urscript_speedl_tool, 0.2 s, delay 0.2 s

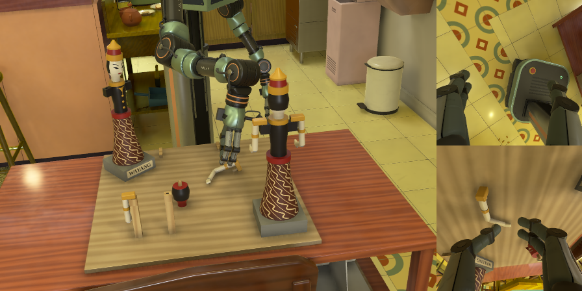R -22 663 1200, -25 96 -16, 21 -10 -97, 28, tips 0 -23 146, 12 22 147, -12 22 147. L 200 992 2180, 16 95 -27, -42 -19 -89, 126, tips 0 75 145, 12 -74 147, -12 -74 147. Base. Camera 1571, -3 46 89, 100 6 0

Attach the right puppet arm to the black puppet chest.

speedl(in_tool([0.051, -0.024, -0.035, -0.02, -0.26, 0.16]), a=5) # right
rq_move(199) # right
set_thumb([0.000, 0.000, 0.000]) # right
set_index([0.000, 0.000, 0.000]) # right
set_middle([0.000, 0.000, 0.000]) # right
speedl(in_tool([0.000, 0.000, 0.000, 0.00, 0.00, 0.00]), a=5) # left
rq_move(0) # left
set_thumb([0.000, 0.000, 0.000]) # left
set_index([0.000, 0.000, 0.000]) # left
set_middle([0.000, 0.000, 0.000]) # left
set_base([0.000, 0.000, 0.00])
